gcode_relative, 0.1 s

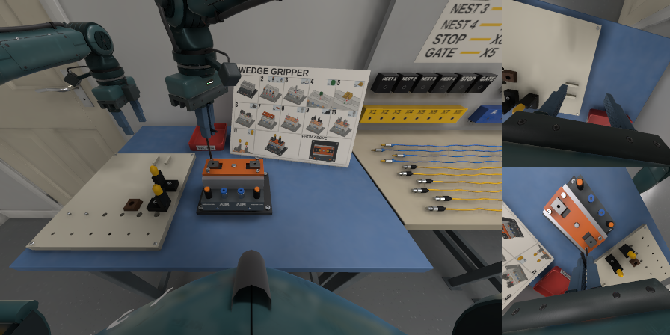R 445 98 1047, 2 3 -100, -88 48 0, 4. L 582 359 990, 1 0 -100, 100 0 1, 69. Base. Head 0 43. Camera 112 0 1245, 73 0 -68, 0 -100 0

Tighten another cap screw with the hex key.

T1 G91 G1 X0.0 Y-0.6 Z1.0 A0.0 B-0.2 C2.4 S0.0
